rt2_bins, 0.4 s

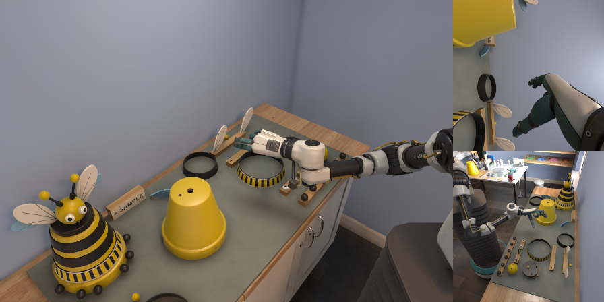R 450 -499 220, 34 -76 -55, 91 11 41, 96, tips 15 -12 123, 24 105 124, 6 106 125, -10 40 66, -21 39 60. Base. Camera 523 390 928, 1 -77 -63, -100 -1 -1

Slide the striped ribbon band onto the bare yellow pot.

0 101 108 96 178 135 75 0 128 128 128 128 128 128 128 128 128 128 128 128 128 128 128 128 128 128
